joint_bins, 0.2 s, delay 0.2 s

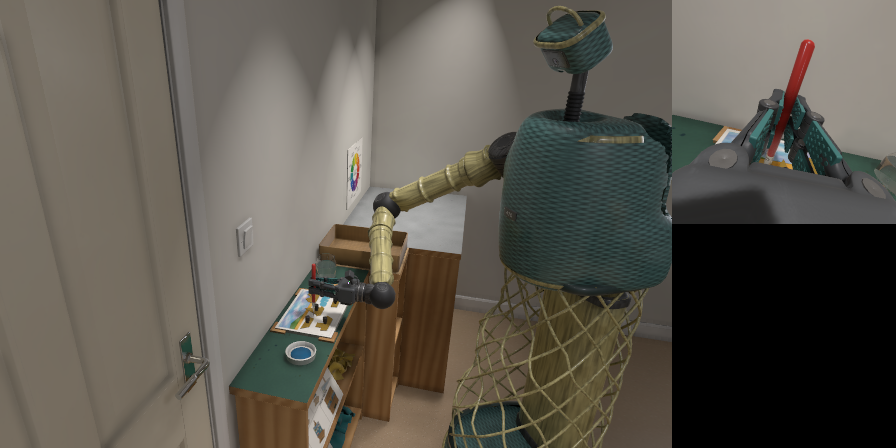R joints 50 41 90 108 -35 102 106, 756 -217 134, 87 -50 0, -50 -87 -2, 13. Torso joints 795. Camera 1033 1161 944, -23 -89 -38, -97 24 1

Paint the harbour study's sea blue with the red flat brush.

130 126 127 126 129 129 122 0 128
